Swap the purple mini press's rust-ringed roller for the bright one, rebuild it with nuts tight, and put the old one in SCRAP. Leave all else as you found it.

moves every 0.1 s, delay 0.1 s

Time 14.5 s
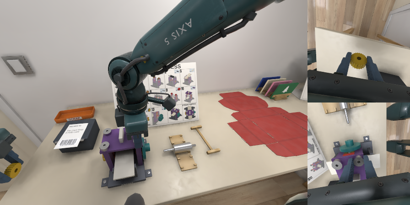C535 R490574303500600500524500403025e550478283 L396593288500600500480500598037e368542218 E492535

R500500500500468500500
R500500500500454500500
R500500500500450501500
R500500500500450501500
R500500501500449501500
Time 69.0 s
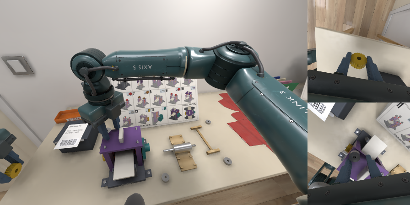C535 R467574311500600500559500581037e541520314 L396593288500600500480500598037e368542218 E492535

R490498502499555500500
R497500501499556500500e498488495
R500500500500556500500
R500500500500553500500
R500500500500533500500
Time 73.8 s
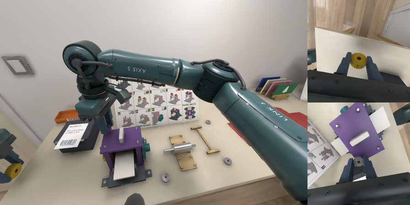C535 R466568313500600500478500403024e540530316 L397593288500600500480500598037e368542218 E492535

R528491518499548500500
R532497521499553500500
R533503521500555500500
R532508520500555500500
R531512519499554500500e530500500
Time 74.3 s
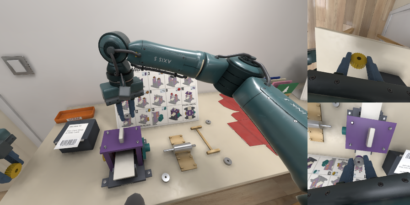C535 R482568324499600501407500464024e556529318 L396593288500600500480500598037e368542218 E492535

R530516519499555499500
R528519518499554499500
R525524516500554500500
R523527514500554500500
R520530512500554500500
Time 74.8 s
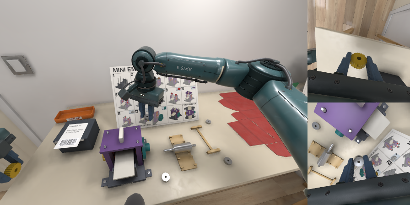C535 R496578333500600500416500555024e568531318 L396592288500600500480500598037e368542218 E492535

R516533511500554500500
R512535508500554500500
R509536505500553500500
R506535503500550500500e504513500
R503530502500543500500e502510500
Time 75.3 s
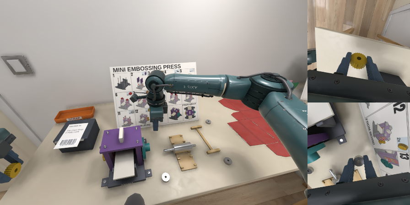C535 R504599338501600500512500599024e576540318 L396593288500600500480500598037e368542218 E492535

R501524501500526500500e501509500
R500518500500510500500
R500509500
hold
hold
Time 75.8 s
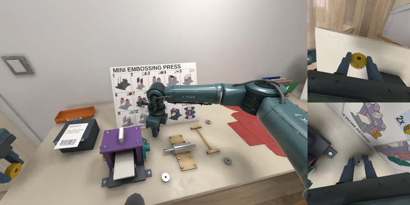C535 R504606338501600500535500594024e576543318 L396593288500600500480500598037e368542218 E492535

R500502500500500500510
hold
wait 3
R499500499
R499498499
R499489499500501500500
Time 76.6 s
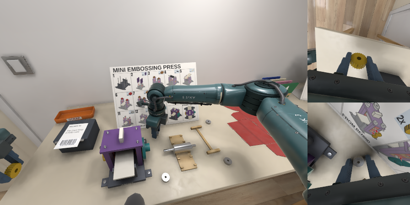C535 R504607338501600500535500594034e575543318 L396593288500600500480500598037e368542218 E492535

R499478500500505500500
R498464498500512500500
R496453496500519500500
R492448491500522500500
R487449486499523500500
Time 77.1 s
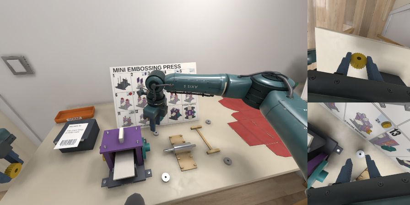C535 R503592337501600500551500586034e575536317 L396593288500600500480500598037e368542218 E492535

R481453480499524500500
R476458474500525500500
R471467469500524500500e476474497
R468476465499524500500e472476496
R465486462499524500500
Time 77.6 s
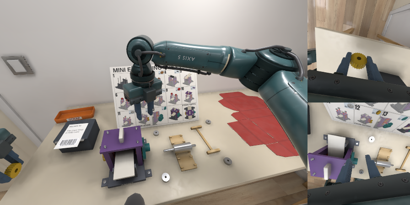C535 R490566322500600500586500551034e562519316 L396593288500600500480500598037e368542218 E492535

R466497463500522500500
R476511474500517500500
R486521485499512501500
R495522494499506501500
R499519498
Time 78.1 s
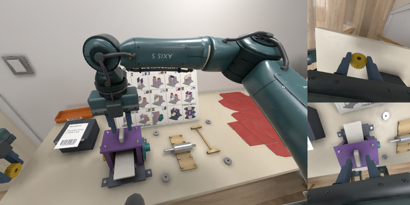C535 R477570308500600499598500521034e552518315 L397593288500600500480500598037e368542218 E492535

R499511499
R500504500
hold
hold
R500499500500500500466
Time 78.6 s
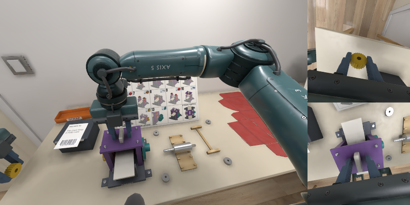C535 R477574307500600499598500520034e552520316 L396593288500600500480500598037e368542218 E492535

hold
hold
hold
hold
hold
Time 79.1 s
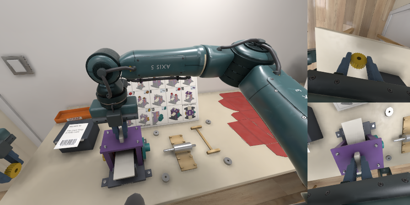C535 R477574307500600499598500520011e552520316 L397593288500600500480500598037e368542218 E492535

R500499500
R500492500
R502484501
R510482503
R522485506
R539490510
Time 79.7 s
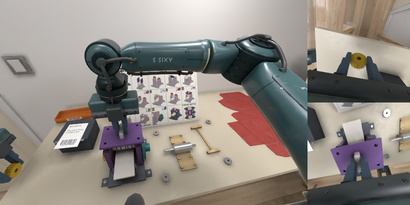C535 R480568308500600499598500520011e557517315 L397593288500600500480500598037e368542218 E492535

R552495514
R557499515
R558501515
R559503516
R558505515
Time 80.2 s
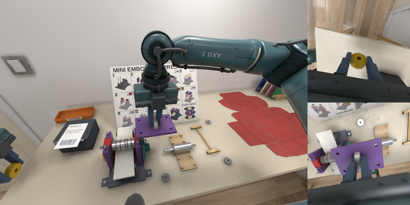C535 R509566316499600499598501520011e587521311 L396593288500600500480500598037e368542218 E492535

R559507515
R558508515501500499500e546512474
R558510515e542512471
R557512515e538514470
R556515515
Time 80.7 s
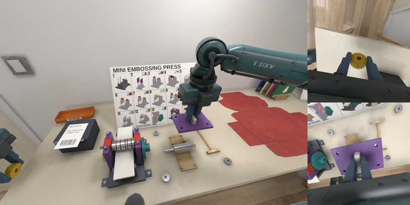C535 R541571325500600500598500520011e612529296 L396593288500600500480500598037e368542218 E492535

R555517515
R554522514
R551527513500500499500
R546534512
R540539510
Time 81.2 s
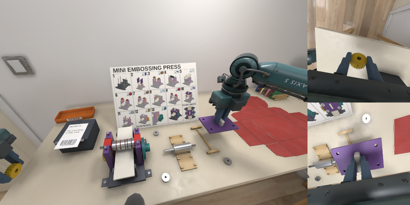C535 R568582333500600499598501521011e624537284 L396593288500600500480500598037e368542218 E492535

R528541507
R516539504
R506529502
R501519501
R499508500
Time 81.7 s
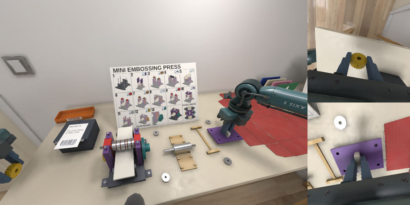C535 R581603336500600499598500520011e627543278 L396593288500600500480500598037e368542218 E492535

hold
hold
R499503500500500500523
hold
hold
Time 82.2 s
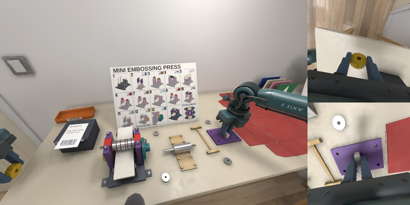C535 R581605336500600499598500521017e627543278 L397593288500600500480500598037e368542218 E492535

hold
R500499499
hold
R500498500
R500489500
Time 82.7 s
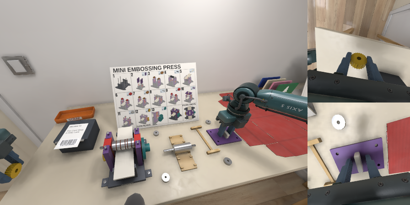C535 R581605336500600499598500520034e627544278 L396593288500600500480500598037e368542218 E492535

R499477500
R496467499e499490500
R490462498
R476460494
R462462490
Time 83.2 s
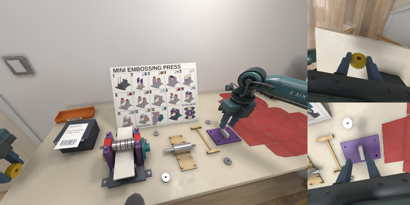C535 R578589335500600500598500520034e627540278 L396593288500600500480500598037e368542218 E492535

R452468487
R447476486e480483527
R444482486
R443485485
R442488484
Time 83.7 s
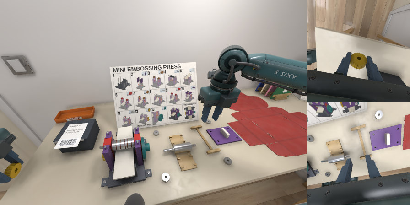C535 R547573327501600500598499521034e614530295 L397593288500600500480500598037e368542218 E492535

R442491484
R442493485
R442494485e455485526
R443497485500500501500e453486522
R442499484e451488519
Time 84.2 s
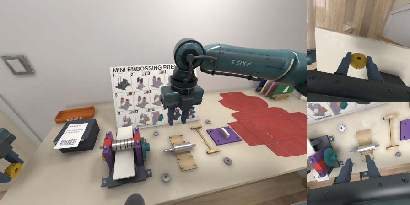C535 R518570318501600500598499520034e594524308 L397593288500600500480500598037e368542218 E492535

R442501484
R445503485
R458509489500500501500
R472516493
R487520496
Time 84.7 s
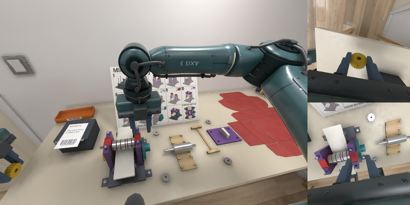C535 R490574310501600500598499520034e564521316 L397593288500600500480500598037e368542218 E492535

R496519499
R500512500
hold
hold
hold
R500500500500500500466
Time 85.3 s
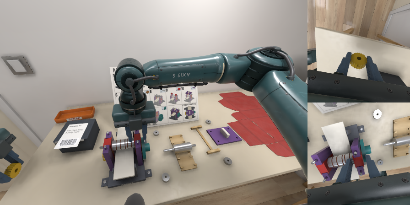C535 R488579310500600500598500520034e563523317 L396593288500600500480500598037e368542218 E492535

hold
hold
hold
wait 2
R500495500
R500487501
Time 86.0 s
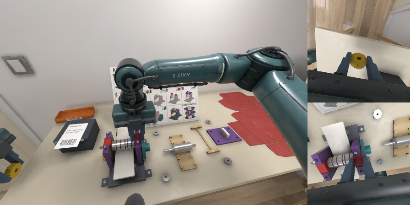C535 R488579310500600500598500520021e563523317 L397593288500600500480500598037e368542218 E492535

R504481501
R511478501
R527480503
R544483504
R556490504
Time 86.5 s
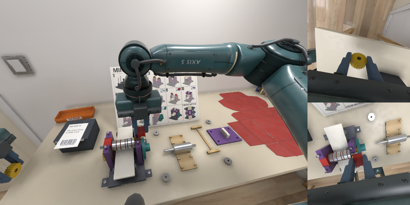C535 R497568311500600500598500520021e575519314 L397593288500600500480500598037e368542218 E492535

R561495505
R562500505
R562504505
R561506505e553514467
R561509505e549514462
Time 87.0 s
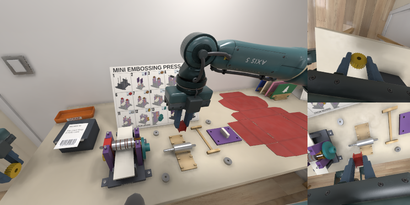C535 R530567314499600500598501520021e606526301 L396593288500600500480500598037e368542218 E492535

R561513505
R560517505500500499500
R559521505
R556525504
R552532504
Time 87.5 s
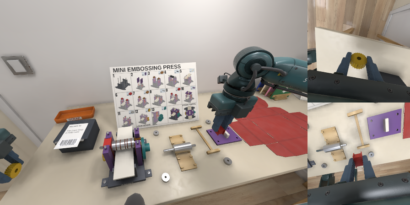C535 R563577317499600499598501520021e628537277 L396593288500600500480500598037e368542218 E492535

R544540504
R533544503
R521545501
R510537501501500499500
R504526500
